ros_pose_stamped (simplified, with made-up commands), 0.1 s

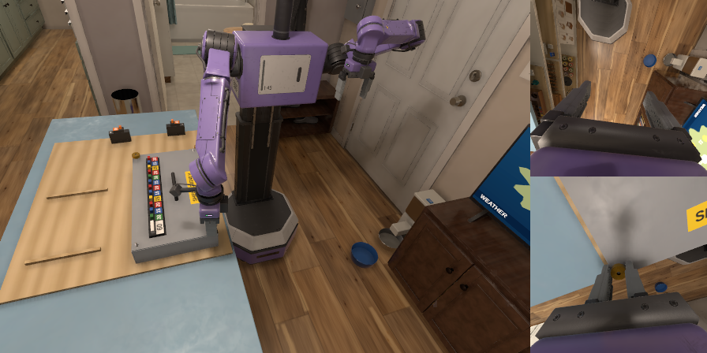R 599 -363 908, 0 1 -100, -98 22 0, 26. L 301 197 1135, 0 0 -100, 0 100 0, 94. Base. Camera 1115 -430 1562, -70 28 -66, 30 95 9
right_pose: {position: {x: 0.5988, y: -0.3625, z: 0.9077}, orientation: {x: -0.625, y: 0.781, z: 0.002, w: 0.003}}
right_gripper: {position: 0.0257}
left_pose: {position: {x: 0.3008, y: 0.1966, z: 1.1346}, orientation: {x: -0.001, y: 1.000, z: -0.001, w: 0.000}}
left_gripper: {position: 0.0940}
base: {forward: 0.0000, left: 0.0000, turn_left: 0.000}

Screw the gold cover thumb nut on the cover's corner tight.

right_pose: {position: {x: 0.5990, y: -0.3627, z: 0.9087}, orientation: {x: -0.373, y: 0.928, z: 0.003, w: 0.000}}
right_gripper: {position: 0.0002}
left_pose: {position: {x: 0.3006, y: 0.1969, z: 1.1345}, orientation: {x: -0.001, y: 1.000, z: -0.001, w: 0.000}}
